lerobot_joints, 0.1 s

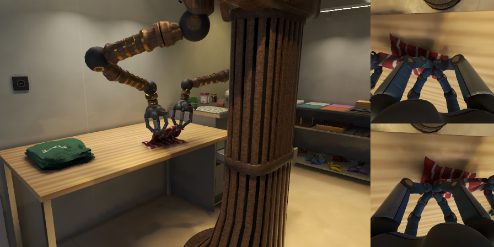R joints 53 67 -113 112 64 -68 20, 551 -125 908, 1 21 -98, 69 70 16, 9, tips 0 -14 173, 13 1 172, 1 14 173, -11 -1 171. L joints 42 75 -118 112 66 -59 33, 544 69 909, 1 -21 -98, -71 69 -15, 10, tips 0 15 174, 13 1 172, 1 -14 173, -13 0 173. Torso joints 496. Base. Camera -684 1067 1319, 69 -69 -22, -71 -71 0
{"right_j1.pos": 53.0, "right_j2.pos": 66.8, "right_j3.pos": -113.0, "right_j4.pos": 112.3, "right_j5.pos": 63.9, "right_j6.pos": -67.9, "right_j7.pos": 19.7, "right_grip.pos": 4, "right_thumb_x.pos": 0.0, "right_thumb_y.pos": -14.0, "right_thumb_z.pos": 173.1, "right_index_x.pos": 12.6, "right_index_y.pos": 0.5, "right_index_z.pos": 172.4, "right_middle_x.pos": 0.6, "right_middle_y.pos": 14.2, "right_middle_z.pos": 172.7, "right_ring_x.pos": -11.0, "right_ring_y.pos": -0.9, "right_ring_z.pos": 170.6, "left_j1.pos": 41.5, "left_j2.pos": 75.4, "left_j3.pos": -118.4, "left_j4.pos": 111.9, "left_j5.pos": 66.5, "left_j6.pos": -58.5, "left_j7.pos": 33.1, "left_grip.pos": 5, "left_thumb_x.pos": 0.0, "left_thumb_y.pos": 15.5, "left_thumb_z.pos": 173.9, "left_index_x.pos": 13.3, "left_index_y.pos": 0.7, "left_index_z.pos": 172.4, "left_middle_x.pos": 0.8, "left_middle_y.pos": -14.3, "left_middle_z.pos": 172.8, "left_ring_x.pos": -12.9, "left_ring_y.pos": 0.4, "left_ring_z.pos": 172.8, "t1.pos": 496.0, "forward.pos": 0.0, "left.pos": 0.0, "turn_left.pos": 0.0}

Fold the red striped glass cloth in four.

{"right_j1.pos": 52.6, "right_j2.pos": 67.5, "right_j3.pos": -111.6, "right_j4.pos": 113.0, "right_j5.pos": 64.3, "right_j6.pos": -69.0, "right_j7.pos": 20.2, "right_grip.pos": 0, "right_thumb_x.pos": 0.0, "right_thumb_y.pos": 4.3, "right_thumb_z.pos": 159.9, "right_index_x.pos": -15.8, "right_index_y.pos": -0.3, "right_index_z.pos": 149.8, "right_middle_x.pos": -0.3, "right_middle_y.pos": -16.9, "right_middle_z.pos": 149.6, "right_ring_x.pos": 16.0, "right_ring_y.pos": 0.1, "right_ring_z.pos": 150.5, "left_j1.pos": 41.4, "left_j2.pos": 76.2, "left_j3.pos": -117.2, "left_j4.pos": 112.4, "left_j5.pos": 66.4, "left_j6.pos": -59.5, "left_j7.pos": 33.9, "left_grip.pos": 0, "left_thumb_x.pos": 0.0, "left_thumb_y.pos": -5.0, "left_thumb_z.pos": 159.6, "left_index_x.pos": -16.1, "left_index_y.pos": -0.3, "left_index_z.pos": 149.9, "left_middle_x.pos": 0.0, "left_middle_y.pos": 16.1, "left_middle_z.pos": 150.1, "left_ring_x.pos": 16.6, "left_ring_y.pos": -0.2, "left_ring_z.pos": 149.6, "t1.pos": 496.0, "forward.pos": 0.1, "left.pos": 0.0, "turn_left.pos": 0.0}
